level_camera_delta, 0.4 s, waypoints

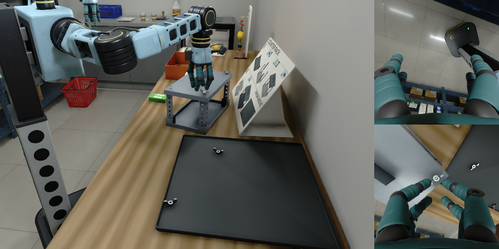R 44 350 907, 0 100 0, 34 0 -94, 17, tips 19 -16 131, 19 17 131, -19 16 131, -19 -16 131. L -468 230 1469, 0 100 0, 14 0 -99, 112, tips 19 66 131, 19 -66 131, -19 -66 131, -19 66 131. Base. Camera 1404, 0 49 87, 100 0 0

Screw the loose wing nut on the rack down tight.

R514500489500382500501t500500500i500501500m500501500r500500500 L500500500 B500500500
